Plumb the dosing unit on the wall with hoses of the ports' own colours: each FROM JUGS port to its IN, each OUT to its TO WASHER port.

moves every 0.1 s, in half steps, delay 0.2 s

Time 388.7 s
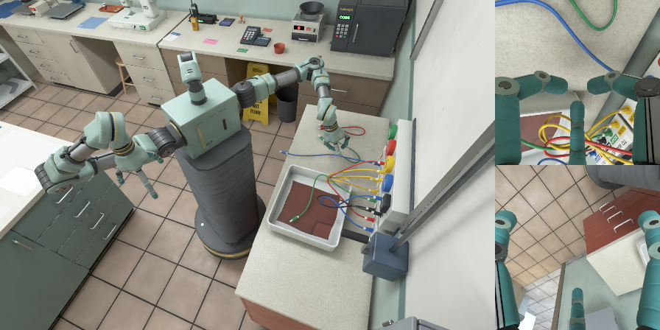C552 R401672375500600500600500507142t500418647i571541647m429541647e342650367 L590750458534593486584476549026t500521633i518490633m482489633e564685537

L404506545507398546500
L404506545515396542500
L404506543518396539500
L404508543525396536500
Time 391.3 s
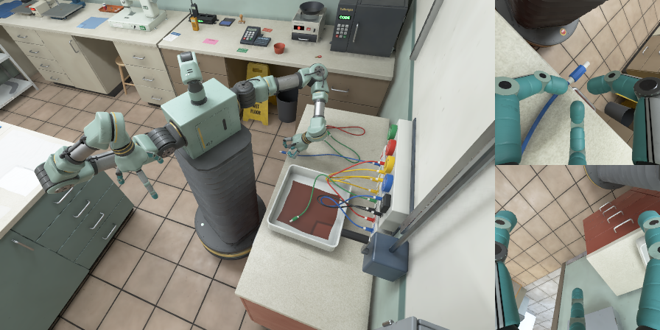C552 R401672375500600500600500507142t500418647i571541647m429541647e342650367 L534772483449582527428443539026t500521633i518490633m482489633e567691529

L493510508
L493510508
L494510507
L496510505
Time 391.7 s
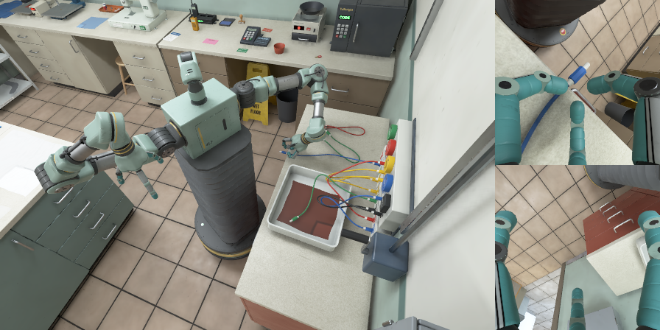C552 R401672375500600500600500507142t500418647i571541647m429541647e342650367 L533774484449582527428443539026t500521633i518490633m482489633e567691530

L497512503
L498512501
L498512501
L499512502
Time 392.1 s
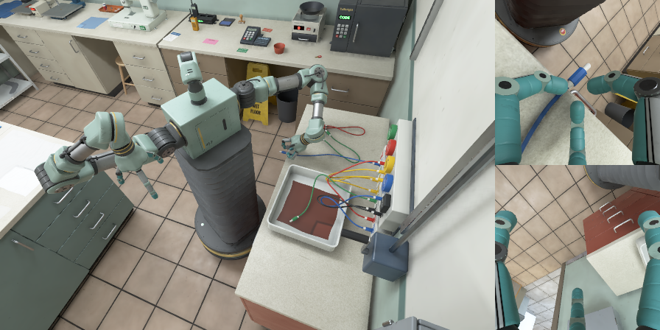C552 R401672375500600500600500507142t500418647i571541647m429541647e342650367 L533776485449582527428443539026t500521633i518490633m482489633e567692530

L499512502
L499512502
L498512501
L498512499
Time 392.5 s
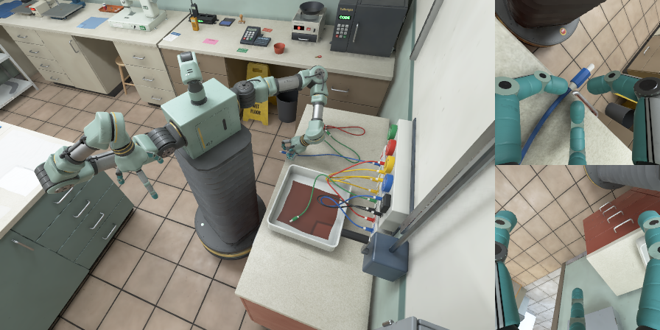C552 R401672375500600500600500507142t500418647i571541647m429541647e342650367 L533779485449582527428442539026t500521633i518490633m482489633e567693529

L498508499
L498496501i500499500
hold
Li501498501
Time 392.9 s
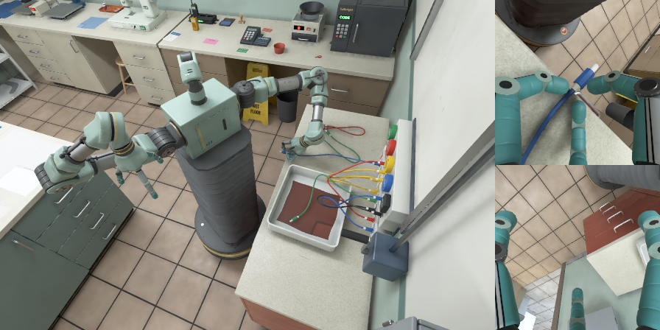C552 R400672375500600500600500507142t500418647i571541647m429541647e342650367 L533780485450582527428443539025t500521633i518491632m481491632e568694528

Lm501498500
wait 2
L498500501t500495500i496502500m505502500
L498504501502498501500m504503500
Lt500495500i496502500m504503500
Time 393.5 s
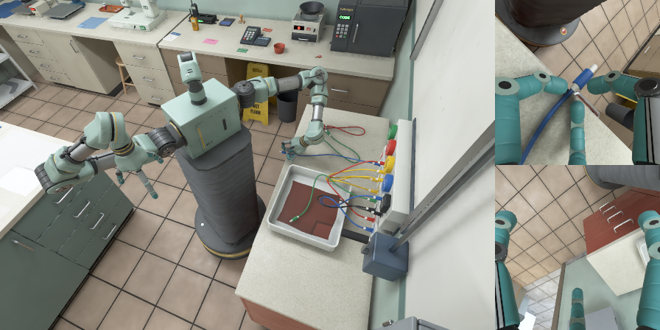C552 R401672375500600500600500507142t500418647i571541647m429541647e342650367 L533780485449582527428443539026t500521633i518489633m482489633e568693528

L498504501t500496500i496502500m504503500
L499504502500500500500t500496499i496502500m505502500
L499506502t500496499i496502500m505502500
Lt500495500i496501500m505502500
